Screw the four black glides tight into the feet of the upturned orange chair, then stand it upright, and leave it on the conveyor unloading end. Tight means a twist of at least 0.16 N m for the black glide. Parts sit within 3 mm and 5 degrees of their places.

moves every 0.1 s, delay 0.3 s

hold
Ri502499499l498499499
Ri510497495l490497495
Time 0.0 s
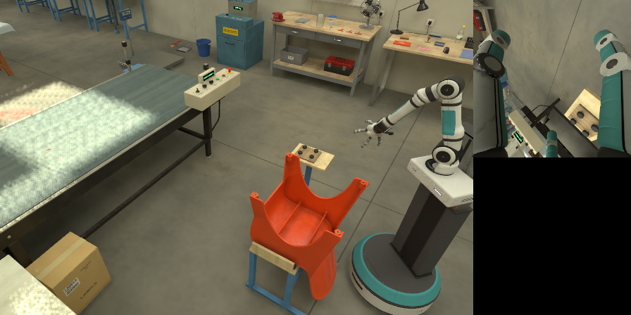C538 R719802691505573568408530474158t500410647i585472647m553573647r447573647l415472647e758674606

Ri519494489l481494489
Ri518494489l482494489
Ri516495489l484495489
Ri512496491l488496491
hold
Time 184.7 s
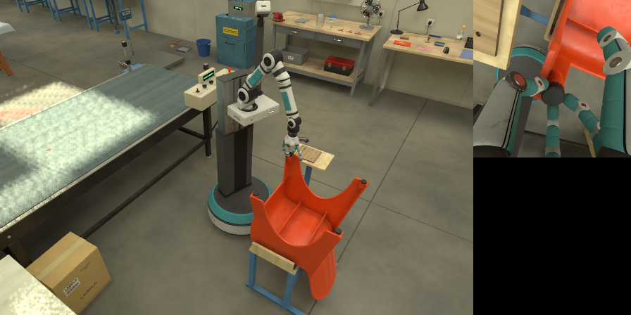C538 R591835684499600500402500478029t500478646i589471645m514519646r488518647l405469643e554684720

R499499501499546500500
R499499501499527500500
Rt500513494m493492495r504488494
hold
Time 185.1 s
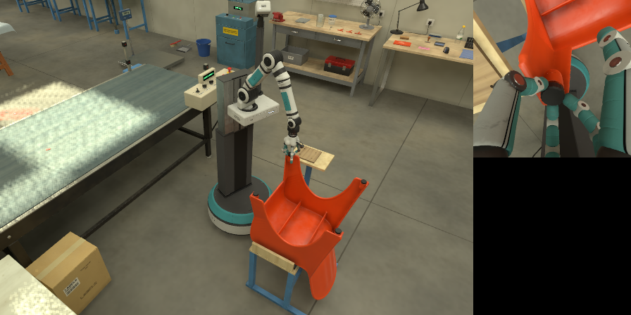C538 R591835684500600500413500550028t500477646i589471645m514518646r488518646l405469643e554684720

hold
R499499500500498500500t500508496m495495497r503492496l497499498
R499499500500496500500t500502499m499499499r501498499l499500500
R499498501501490500500t500499500m501500500r500501500
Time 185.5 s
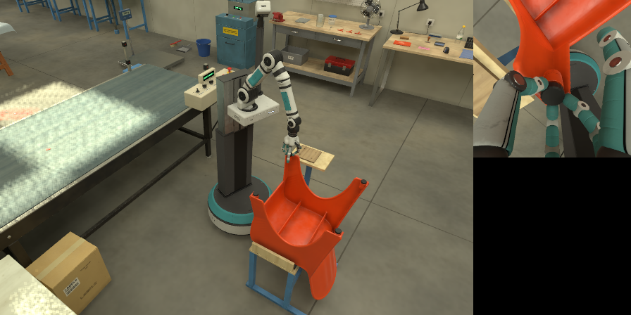C538 R591835684500600500418500557028t500477646i589471645m514518646r488518646l405469643e554684721

R499498501501482500500m501500500
R498498500500467500500t500499500m501500500r500501500
R498498500500454499500m501500500r499501500l501500501
R499498500500449499500t500496500i504499498m503503500r497504500l497499498
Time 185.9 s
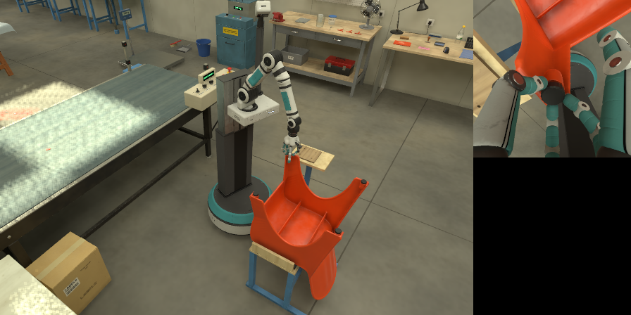C538 R591834684500600501410499543031t500476647i589471645m514520646r487518646l404469643e554684720

R499499500500448500500m503504500r497504500
R499499500500448500500
R499499500500448500500i510497495m501501500l491497494
R498499500500448500500i512496493m499500500r499501500l492497494
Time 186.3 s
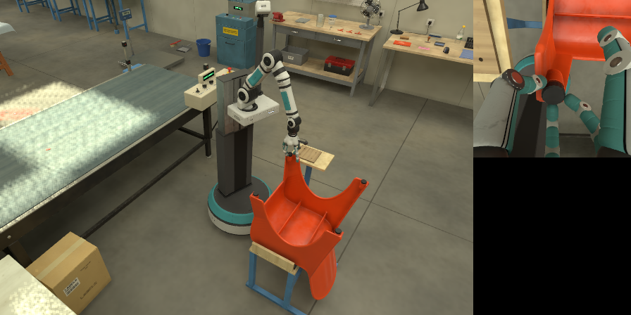C538 R591834684500600500404500473038t500472647i591470644m517522646r485521646l404469643e554684721

R498499500500448500500i515495490l488496491
R499499500500448500500i512496491l492497493
R499499500500448500500i509497493
R499499500500447500500l496499497
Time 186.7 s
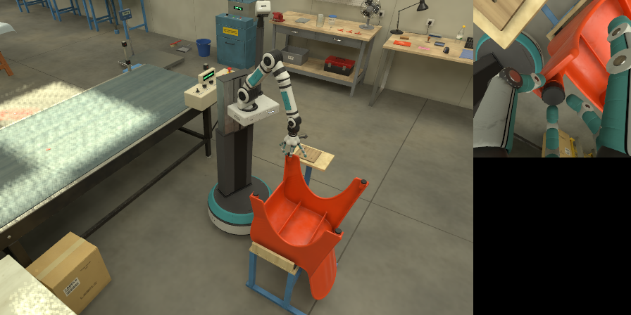C538 R591834684499600500451500413041t500472647i603466637m517523646r484523646l398467638e554684721

R498499500500447500500i502499498l495499496
R498499500501448500500l496499496
R498499501501448500500l496499497
R499500501500448500500i501500499l496499497
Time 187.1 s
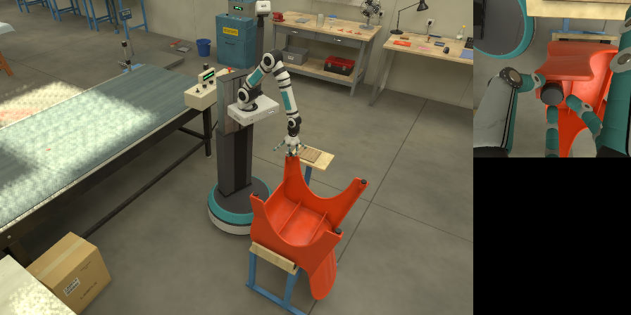C538 R591834684500600499527499404041t500472647i612463630m517523646r483523647l394465635e554684721

R499499500500448499500
R499499500500448500500l496499496
R498499500500448500500i502499498l497499497
R499500501500448500500
